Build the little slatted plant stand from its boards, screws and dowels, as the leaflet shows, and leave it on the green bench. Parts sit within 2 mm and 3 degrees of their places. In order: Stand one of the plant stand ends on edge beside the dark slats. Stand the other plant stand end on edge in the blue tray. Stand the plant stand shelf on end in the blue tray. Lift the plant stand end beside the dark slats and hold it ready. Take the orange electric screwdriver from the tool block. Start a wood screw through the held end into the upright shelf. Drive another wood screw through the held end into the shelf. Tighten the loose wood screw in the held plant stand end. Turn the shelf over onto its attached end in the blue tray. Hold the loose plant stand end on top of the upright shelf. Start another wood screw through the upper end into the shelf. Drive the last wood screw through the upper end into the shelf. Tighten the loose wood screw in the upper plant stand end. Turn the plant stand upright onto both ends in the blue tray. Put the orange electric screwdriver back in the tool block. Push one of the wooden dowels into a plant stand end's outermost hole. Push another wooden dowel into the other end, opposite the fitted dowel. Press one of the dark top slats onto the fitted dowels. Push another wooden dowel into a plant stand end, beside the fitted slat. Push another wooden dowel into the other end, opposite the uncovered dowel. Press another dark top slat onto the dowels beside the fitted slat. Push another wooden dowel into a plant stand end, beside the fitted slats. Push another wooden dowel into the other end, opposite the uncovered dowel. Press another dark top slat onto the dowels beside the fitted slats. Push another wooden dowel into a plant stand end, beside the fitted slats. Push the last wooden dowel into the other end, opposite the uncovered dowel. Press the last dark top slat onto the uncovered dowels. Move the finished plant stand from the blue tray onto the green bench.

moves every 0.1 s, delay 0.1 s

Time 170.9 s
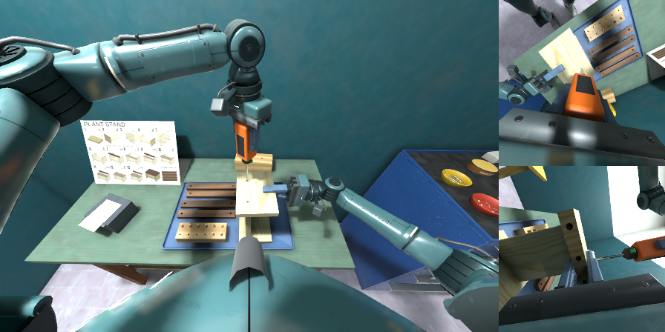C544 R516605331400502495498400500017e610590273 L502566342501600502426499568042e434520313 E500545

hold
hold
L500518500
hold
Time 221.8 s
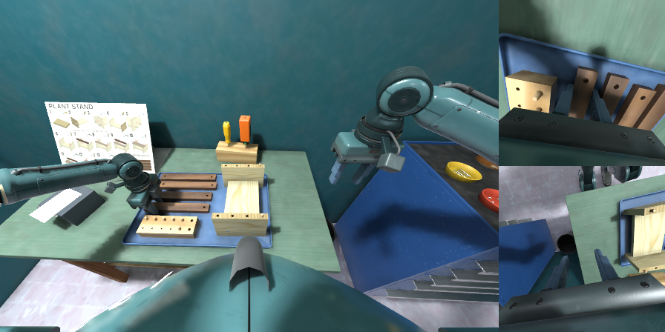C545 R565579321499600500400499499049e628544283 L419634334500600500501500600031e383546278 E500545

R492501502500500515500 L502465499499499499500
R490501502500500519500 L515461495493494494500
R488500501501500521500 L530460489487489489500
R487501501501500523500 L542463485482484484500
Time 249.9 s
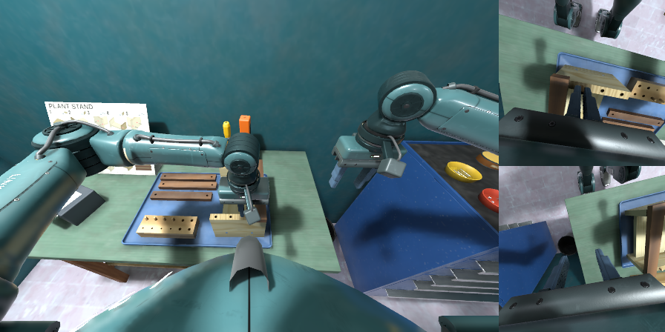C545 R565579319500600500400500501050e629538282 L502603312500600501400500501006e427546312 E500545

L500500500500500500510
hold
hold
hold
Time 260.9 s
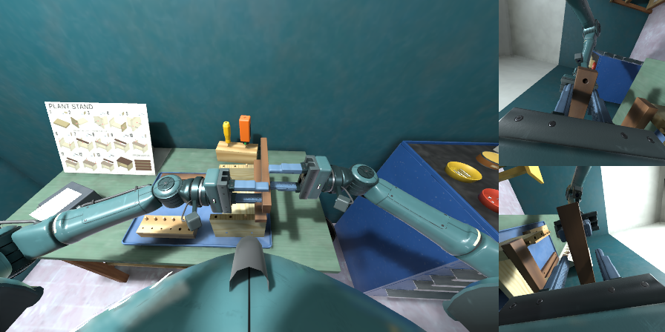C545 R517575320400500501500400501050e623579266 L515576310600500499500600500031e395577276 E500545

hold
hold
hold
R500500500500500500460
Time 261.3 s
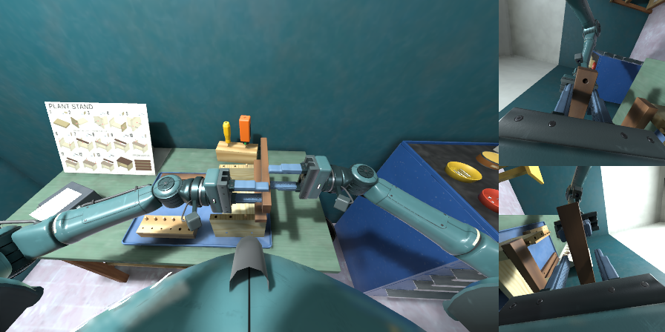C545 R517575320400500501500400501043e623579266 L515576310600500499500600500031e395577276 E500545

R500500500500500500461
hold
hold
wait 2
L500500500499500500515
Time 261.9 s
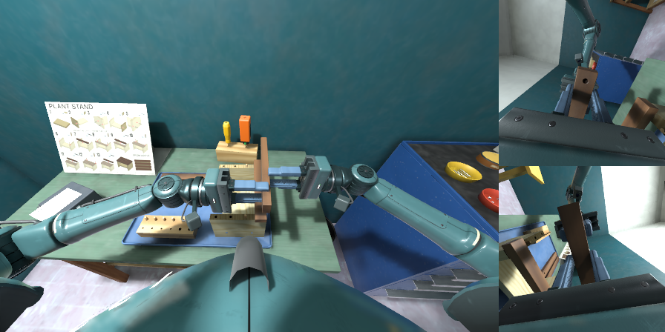C545 R517575320400500501500400501031e623579266 L515576310600500499500600500031e395577276 E500545

hold
L500500500500500500500
hold
hold
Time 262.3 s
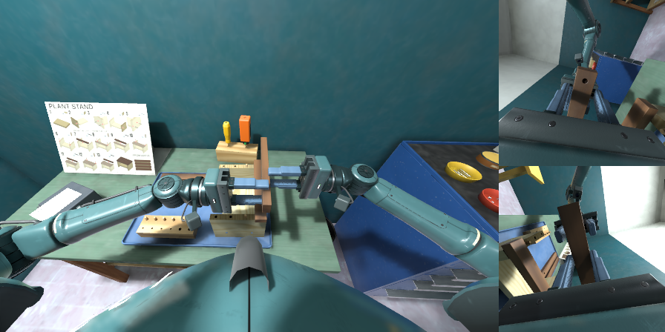C545 R517575320400500501500400501031e623579266 L515576310600500499500600500046e395577276 E500545

hold
R509501500500500499500 L490500500
R515503501500500496500 L477501501500500501500
R506507502500500485500 L466504502501500509500
R493512504499499474500 L461508503501501518500
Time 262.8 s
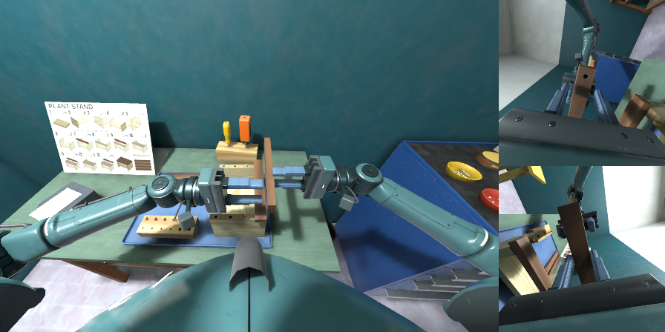C545 R520576321400506501494400501031e626574266 L509576310600502499498600500046e389572271 E500545

R486515506499499467500 L457512505501501527500
R483517506500499464500 L456515507501501534500
R483517507500499463500 L454515508501500538500
R485516508500500463500 L451515509501499539500
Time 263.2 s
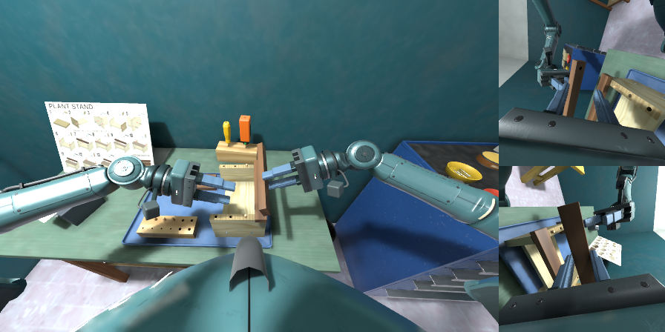C545 R514583323415553499447415501031e621561286 L490581313590544499456590501046e380551270 E500545

R486515509500501463500 L450514509501500539500
R486514508500500463500 L450513509501500538500
R487513507500500463500 L451513509501500538500
R489512507500500464500 L453514508501500538500e509486520
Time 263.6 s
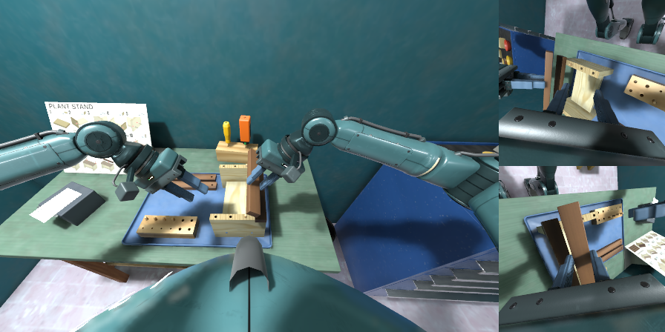C545 R508590327457590499410457501031e599550307 L467587316551586500414551501046e380543273 E500545

R491511506500499468500 L457517507501500537500
R492511504500499475500 L461522505500501533500
R495514502500500486500 L468534504500501520500
R498516500 L476546503500501507500
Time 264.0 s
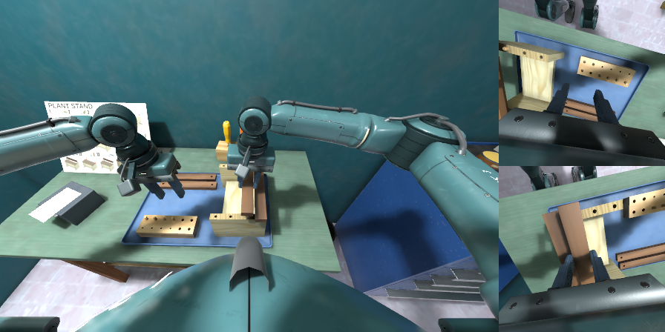C545 R504595329500600499400500500031e577544316 L449595319503600501400503501046e383541279 E500545

R499511500 L484550501
L491546500
L495535499500500500500
R500500499 L498523499
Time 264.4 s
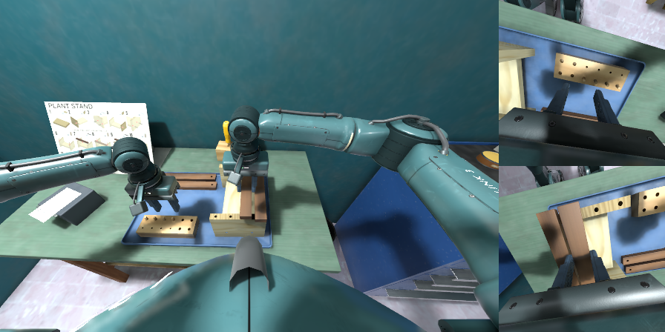C545 R504599329501600499400501500031e577545315 L442613319500600500400500501046e382546277 E500545

L499511500
hold
hold
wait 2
R499502500 L500500500500500500474
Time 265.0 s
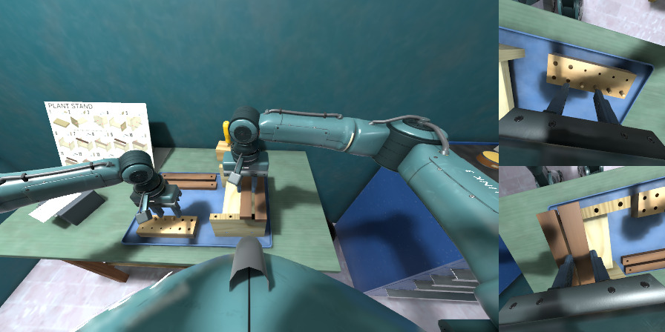C545 R504599329501600499400501500031e577545315 L441619319500600500400500501046e383548276 E500545

R499504500
R499504500
R500504500e500498500
R500505500
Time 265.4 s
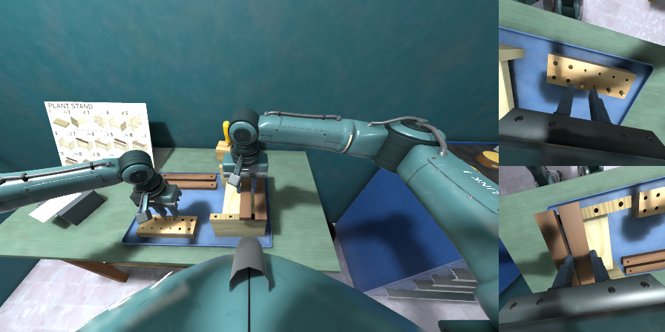C545 R504600329501600499400501500031e577546315 L441619319500600500400500501023e383548276 E500545

R500505500
R500505500500500499500
R500504500
R500502500
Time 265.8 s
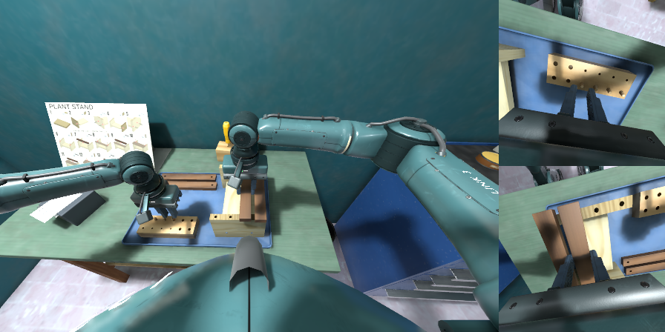C545 R503602329501600499400501500031e577546316 L441620319500600500400500501020e383549277 E500545

R500500500
hold
hold
R500500500500500500510
R500500500500500500506
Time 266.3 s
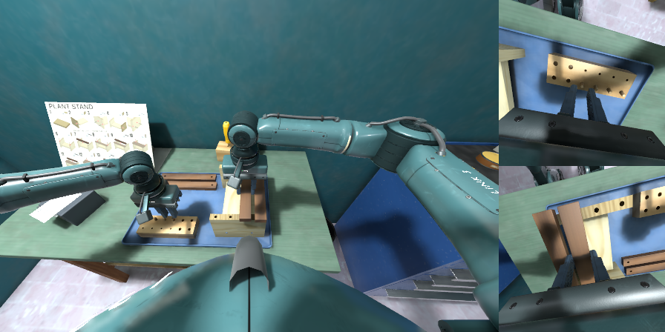C545 R503601329501600499400501500036e577546315 L441620319500600500400500501020e383549276 E500545

hold
hold
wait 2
R500494500
R500489500
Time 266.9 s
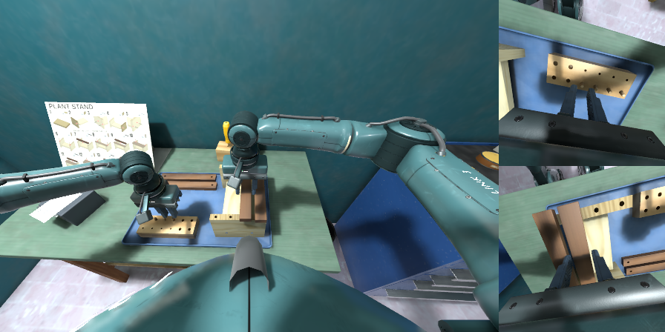C545 R504601329501600499400501500037e577545316 L441620319500600500400500501020e383549276 E500545

R501492500
R501497500
hold
hold
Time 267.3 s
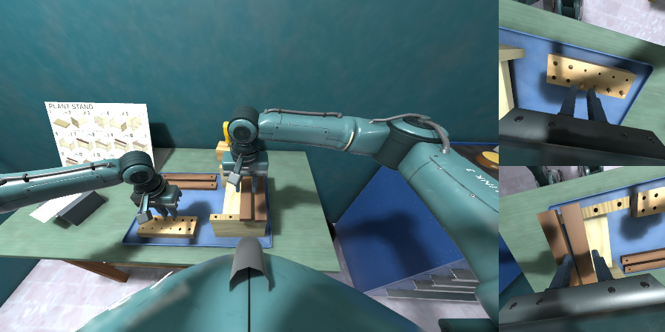C545 R504598329501600499400501500037e577545316 L441620319500600500400500501020e383549276 E500545

R500500508500500500475
R501500516
R501501517
R501501515
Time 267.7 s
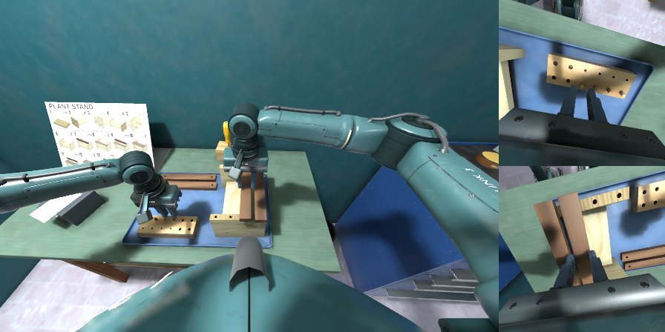C545 R504599334501600499400501500018e576544316 L441620319500600500400500501020e383549276 E500545

R501502509
R500503504
R500506500
R500508499
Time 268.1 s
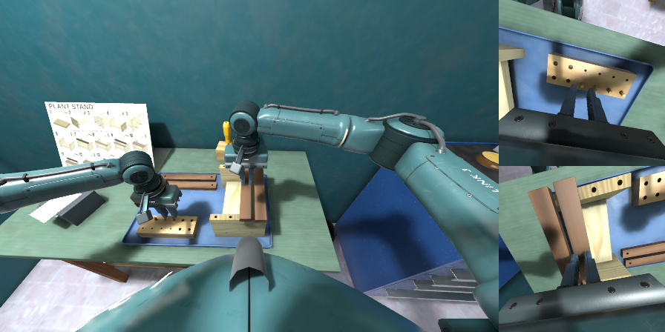C545 R504600337501600499400501500012e575545316 L441620319500600500400500501020e383549276 E500545

R500509499
R500510499
R500514499
R500517498
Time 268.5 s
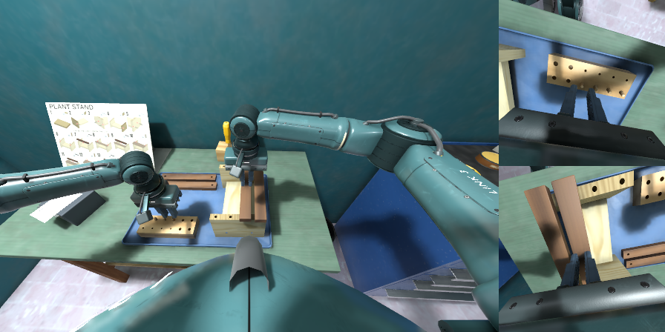C544 R504602337501600500400501500012e575546316 L441620319500600500400500501020e383549277 E500545

R500520498
R500523498
R500522498
hold
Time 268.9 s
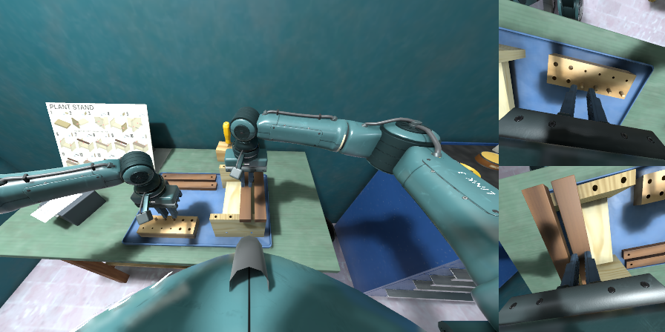C544 R504602337501600500400501500012e575547316 L441620319500600501400500501020e383549277 E500545

hold
R500509498499500499538 L500507502
R502496497e504494500 L500514501
R511477494e514485499 L500515500
R524462492e526481496 L500511500
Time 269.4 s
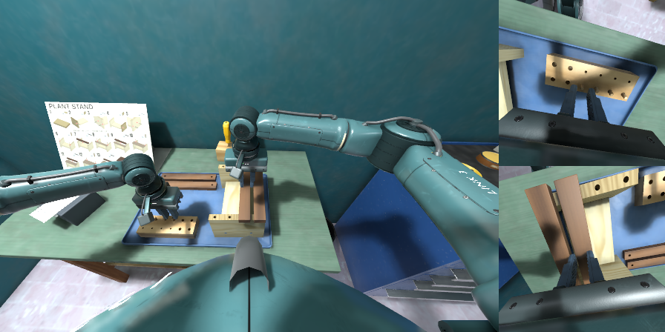C545 R504601336502600499400502500024e576546315 L442623319500600500400500501020e383550276 E500545

R541468488e541486490 L500506500
R554481485e552492483
R559487483500501501500e556495476
R560487482e556495470
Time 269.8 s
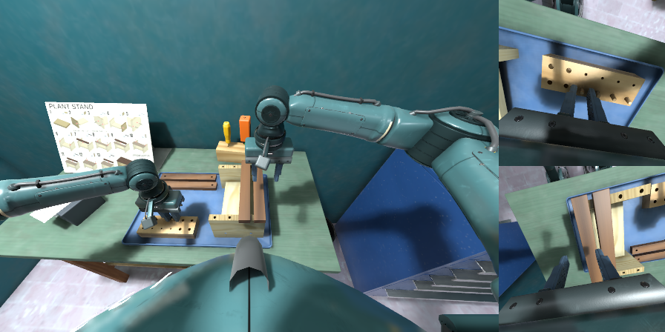C545 R524588330501600500400501500050e599539309 L441626319500600500400500501020e383551277 E500545

R560487483e554493465
R559488483
R556488484 L500500500
R551490485
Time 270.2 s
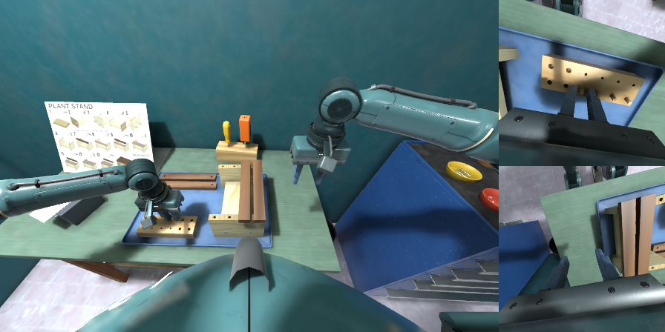C545 R547583324500600500400500501050e616537297 L441626319500600500400500501020e383551277 E500545

R539492489
R525495493
R512498497
R504499499500500500500
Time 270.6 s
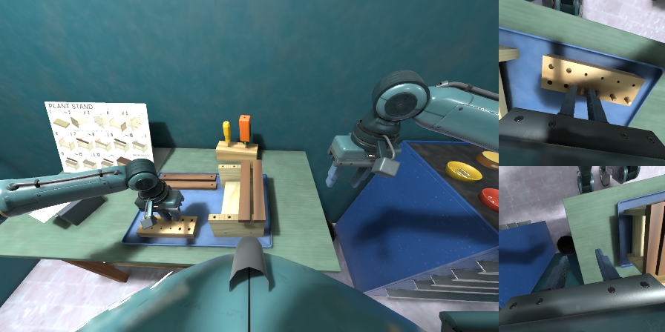C545 R564579319500600500400500501050e628536282 L441626319500600500400500501020e383551277 E500545

hold
hold
L500500500500500500480
hold
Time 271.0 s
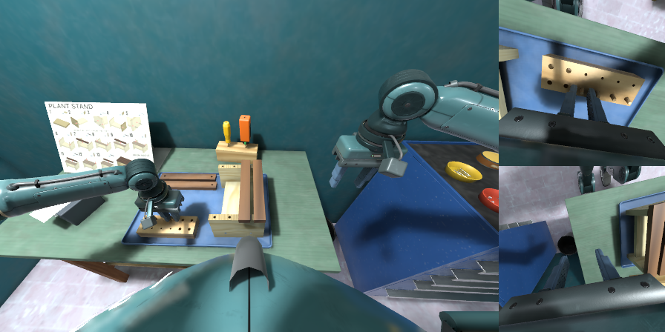C545 R565579319500600500400500501050e629536281 L441626319500600500400500501020e383551277 E500545

hold
hold
hold
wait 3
L500489500
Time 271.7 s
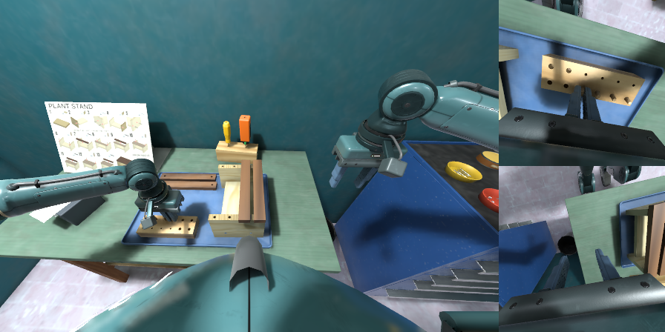C545 R565579319500600500400500501050e629536281 L441626319500600500400500501006e383551277 E500545

L500476500e497487499
L500462500
L500453501
L503446503
